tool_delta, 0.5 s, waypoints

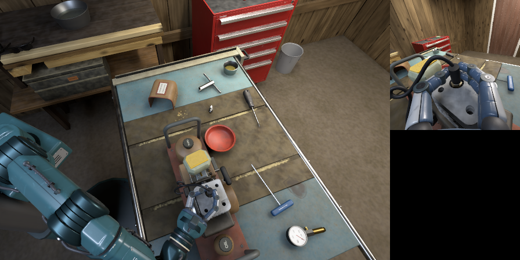R 39 582 143, 53 4 85, 84 8 -53, 11, tips 0 -13 122, 10 11 123, -10 13 123. Camera 797, 0 86 52, 100 0 0

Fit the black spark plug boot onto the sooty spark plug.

R492500501500500500489t500522489i500487495m500480490
